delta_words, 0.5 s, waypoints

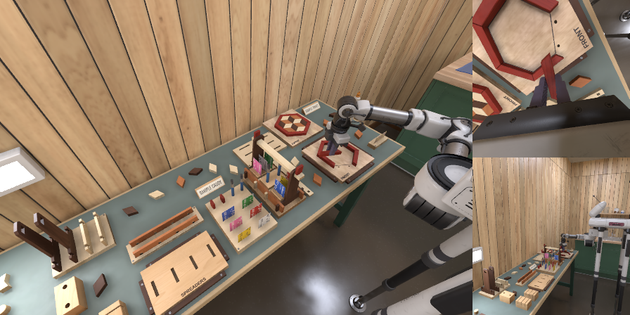R 385 707 705, 0 100 0, 14 0 -99, 17. Base. Camera 809, -3 72 69, 100 4 0

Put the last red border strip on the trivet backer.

R right 66 down 35 near 23 cw 3 tipright 1 close 7 B500500500
